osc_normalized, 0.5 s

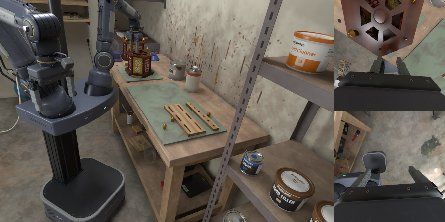R 329 -331 1187, 0 0 -100, 0 -100 0, 110. L 7 575 1104, 0 0 -100, 99 -12 0, 42. Base. Camera 896 -729 1546, -35 79 -51, 89 45 10

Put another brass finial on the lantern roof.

[0.000, 0.000, 0.000, 0.000, 0.000, 0.000, -1.00, 0.607, -0.442, -0.105, 0.004, 0.000, -0.155, 0.24, 0.000, 0.000, 0.000]
